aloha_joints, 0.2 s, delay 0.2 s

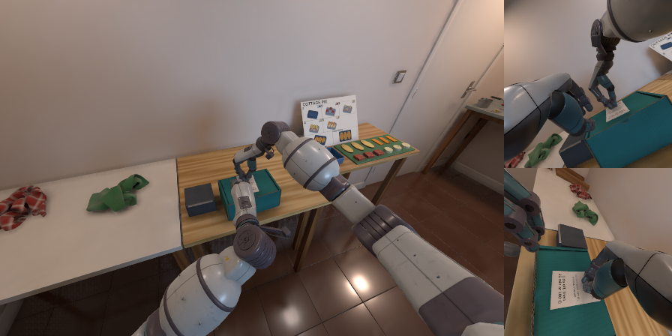R joints 60 25 -41 82 68 -78 -32, 760 -58 124, -2 -1 -100, 38 93 -2, 0, tips 21 51 152, 30 63 154, 6 62 153. L joints 30 16 -54 122 -49 -81 61, 612 -26 167, 70 12 -70, -69 -14 -71, 19, tips 21 -38 154, 30 -77 155, 6 -77 155. Torso joints 550. Base. Head -7 39. Camera 137 -10 681, 77 -10 -63, -12 -99 0
[0.518, 0.278, -0.942, 2.128, -0.852, -1.410, 1.068, 0.16, 0.021, -0.038, 0.154, 0.030, -0.077, 0.155, 0.006, -0.077, 0.155, 1.053, 0.430, -0.711, 1.439, 1.182, -1.364, -0.563, 0.00, 0.021, 0.051, 0.152, 0.030, 0.063, 0.154, 0.006, 0.062, 0.153, 0.550, 0.000, 0.000, 0.000, -0.122, 0.681]

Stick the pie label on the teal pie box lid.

[0.511, 0.285, -0.938, 2.143, -0.852, -1.416, 1.060, 0.15, 0.021, -0.039, 0.154, 0.030, -0.077, 0.155, 0.006, -0.076, 0.154, 1.051, 0.429, -0.713, 1.434, 1.180, -1.360, -0.568, 0.00, 0.023, 0.061, 0.149, 0.029, 0.056, 0.151, 0.006, 0.060, 0.153, 0.550, 0.000, 0.000, 0.000, -0.123, 0.681]
